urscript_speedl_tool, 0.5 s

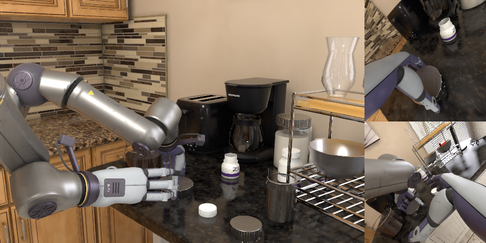R -101 300 735, 9 33 94, 100 -1 -9, 106, tips 17 -24 129, 30 127 130, 6 128 130, -19 128 126. L -17 392 904, 1 100 1, -9 1 -100, 106, tips 16 12 136, 28 -110 138, 5 -111 138, -17 -110 134. Camera 413, 0 23 97, 100 0 0

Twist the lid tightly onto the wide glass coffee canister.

speedl(in_tool([0.000, 0.000, 0.000, 0.00, 0.00, 0.00]), a=5) # right
rq_move(0) # right
set_thumb([0.000, 0.000, 0.000]) # right
set_index([0.000, 0.000, 0.000]) # right
set_middle([0.000, 0.000, 0.000]) # right
set_ring([0.000, 0.000, 0.000]) # right
speedl(in_tool([0.000, 0.000, 0.000, 0.00, 0.00, 0.00]), a=5) # left
rq_move(47) # left
set_thumb([-0.002, -0.071, 0.010]) # left
set_index([-0.003, 0.039, 0.005]) # left
set_middle([0.000, 0.016, 0.000]) # left
set_ring([0.000, 0.005, 0.000]) # left
